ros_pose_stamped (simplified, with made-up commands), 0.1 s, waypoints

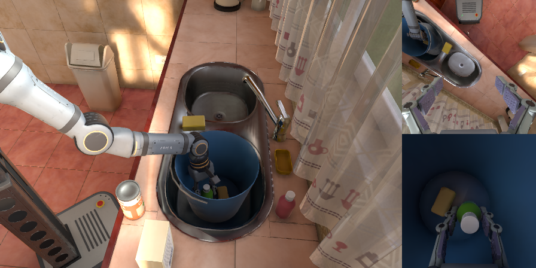R 475 -445 802, -2 -29 -96, -100 7 0, 46. L 607 -19 1424, 0 0 -100, 0 100 0, 106. Camera 146 -854 1708, 40 54 -74, 80 -60 0
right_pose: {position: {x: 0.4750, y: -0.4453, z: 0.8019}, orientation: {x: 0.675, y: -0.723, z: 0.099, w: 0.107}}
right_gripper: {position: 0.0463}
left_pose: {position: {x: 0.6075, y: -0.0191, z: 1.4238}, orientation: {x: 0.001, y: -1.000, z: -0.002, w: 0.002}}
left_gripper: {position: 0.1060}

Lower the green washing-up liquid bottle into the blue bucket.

right_pose: {position: {x: 0.4750, y: -0.4452, z: 0.8019}, orientation: {x: 0.678, y: -0.720, z: 0.099, w: 0.108}}
right_gripper: {position: 0.0624}
left_pose: {position: {x: 0.6079, y: -0.0195, z: 1.4231}, orientation: {x: 0.001, y: -1.000, z: -0.002, w: 0.001}}
